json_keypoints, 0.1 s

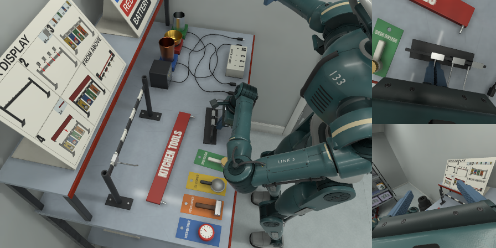R 368 -78 570, 64 76 -7, 76 -64 0, 110. L 387 -35 38, 33 2 -94, 5 -100 0, 3. Base. Camera 419 626 954, 9 -57 -81, -99 -16 0
{"right": {"points": [290.8, -169.8, 578.0, 318.2, -36.3, 570.0, 417.6, -120.1, 569.3]}, "left": {"points": [347.6, -37.2, 151.0, 387.9, -46.9, 37.8, 386.8, -23.9, 37.7]}, "base": [0.0, 0.0, 0.000]}

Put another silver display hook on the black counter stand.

{"left": {"points": [348.5, -37.0, 154.4, 388.8, -45.2, 41.3, 387.8, -25.2, 41.2]}}
